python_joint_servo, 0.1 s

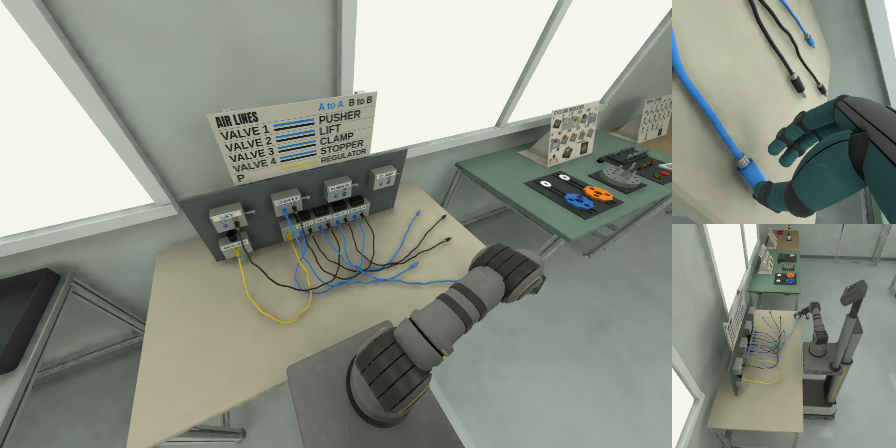R joints 80 61 -8 74 77 45 -141, 214 -545 35, 6 -32 -94, 99 -10 10, 23, tips 13 21 104, 20 57 105, 5 57 105. Torso joints 585. Base. Camera 13 125 759, 64 -27 -72, -40 -92 0
arm.servo_j([1.400, 1.071, -0.141, 1.296, 1.343, 0.785, -2.462])
arm.gripper.move(0.023)
arm.move_thumb(0.013, 0.021, 0.104)
arm.move_index(0.020, 0.057, 0.105)
arm.move_middle(0.005, 0.057, 0.105)
torso.move(0.585)
base.move(0.000, 0.000, 0.000)

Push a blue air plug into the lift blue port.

arm.servo_j([1.409, 1.118, -0.124, 1.277, 1.365, 0.766, -2.496])
arm.move_thumb(0.012, 0.021, 0.105)
arm.move_index(0.020, 0.058, 0.105)
arm.move_middle(0.004, 0.058, 0.105)
